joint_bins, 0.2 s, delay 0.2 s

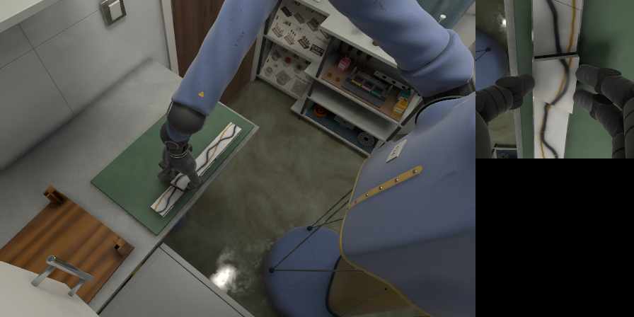R joints 122 -5 -134 103 -39 22 -154, 679 152 54, 1 0 -100, 98 -19 1, 44, tips 0 -34 176, 15 32 178, -15 33 178. Torso joints 723. Base. Camera 388 507 985, 15 -47 -87, -90 -44 8

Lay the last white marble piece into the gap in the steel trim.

126 127 127 127 128 126 128 48 128 128 128 128 128 128 128 128 128 128 128 128 128
